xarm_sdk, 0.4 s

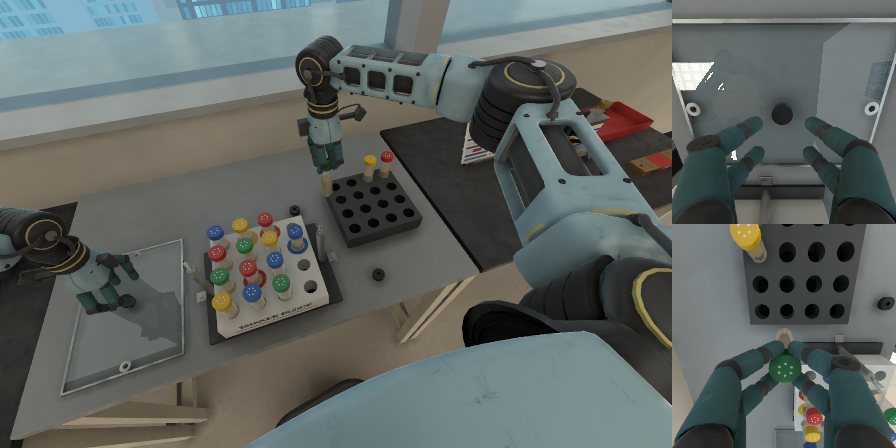R 568 -233 184, 1 -1 -100, -99 13 -1, 3, tips 20 -7 129, 19 12 130, -19 14 130, -19 -12 130. L 524 270 68, 0 0 -100, 99 -15 0, 43, tips 19 29 131, 19 -30 131, -19 -30 131, -19 30 131. Base. Camera 120 -33 610, 53 -27 -81, -45 -89 0
right.set_servo_cartesian([567.8, -233.3, 184.3, -179.5, -0.4, -97.3])
right.set_gripper_position(20)
right.move_thumb(19.5, -7.2, 129.3)
right.move_index(18.6, 11.6, 129.9)
right.move_middle(-18.6, 14.2, 130.0)
right.move_ring(-18.6, -12.1, 130.1)
left.set_servo_cartesian([523.5, 270.1, 67.8, 180.0, 0.1, 81.7])
left.set_gripper_position(327)
left.move_thumb(18.6, 29.4, 131.3)
left.move_index(18.6, -29.7, 130.8)
left.move_middle(-18.6, -29.7, 130.8)
left.move_ring(-18.6, 29.6, 131.3)
base.move(0.0, 0.0, 0.0)

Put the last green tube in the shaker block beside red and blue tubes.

right.set_servo_cartesian([530.2, -130.9, 185.0, -179.9, -0.1, -97.3])
right.set_gripper_position(0)
right.move_thumb(18.6, 2.5, 124.5)
right.move_index(18.6, -5.1, 121.9)
right.move_middle(-18.6, -2.6, 123.0)
right.move_ring(-18.6, 5.1, 121.7)
left.set_servo_cartesian([523.6, 270.1, 67.8, 180.0, 0.1, 81.7])
left.set_gripper_position(331)
left.move_thumb(18.6, 29.7, 131.3)
left.move_index(18.6, -30.1, 130.7)
left.move_middle(-18.6, -30.1, 130.7)
left.move_ring(-18.6, 29.3, 131.6)
base.move(0.0, -0.1, 0.0)
